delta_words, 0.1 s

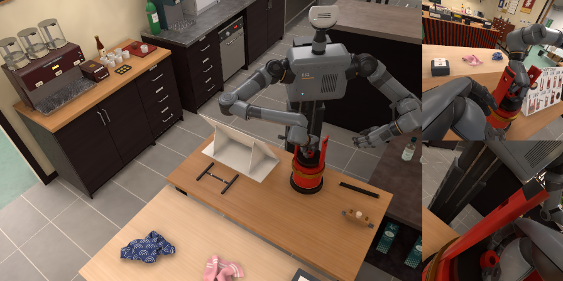R 333 1146 1086, 14 99 -6, 65 -4 76, 26, tips 16 26 123, 26 69 124, 6 69 125, -14 43 56. L 536 1040 1057, -41 64 65, 75 -17 64, 32, tips 17 -22 124, 26 -71 124, 6 -71 125, -13 -40 66. Base. Camera 1361, -8 68 73, 99 12 0

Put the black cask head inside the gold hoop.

R left 1 down 2 tipaway 0 close 15t501522493i501498500m500479490r500500500 L right 0t500500500i500500500m500500500r500499499 B500500500
